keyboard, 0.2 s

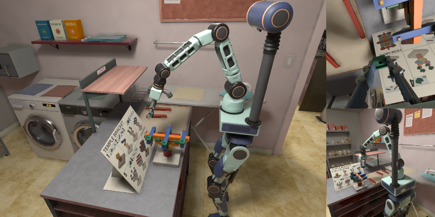R -94 607 1006, -28 96 6, -19 0 -98, 31. Base. Camera 844, -2 50 87, 100 3 0

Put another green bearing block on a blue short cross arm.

> d8 f6 s40 x9
